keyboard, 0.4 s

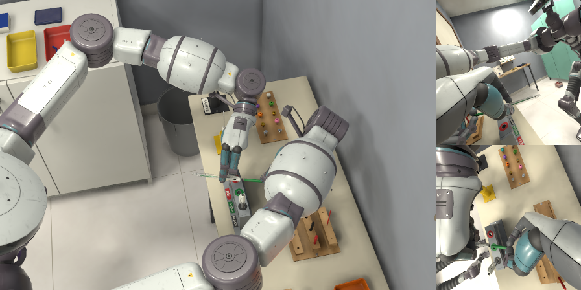R 74 1326 840, -70 51 -51, 15 80 59, 0, tips 24 46 133, 27 68 136, 9 54 85. L -28 1316 864, -24 83 -51, 0 53 85, 0, tips 21 -45 154, 25 -70 155, 9 -54 86. Base. Camera 2241, -3 81 59, 100 3 0

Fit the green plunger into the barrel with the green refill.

R> a1
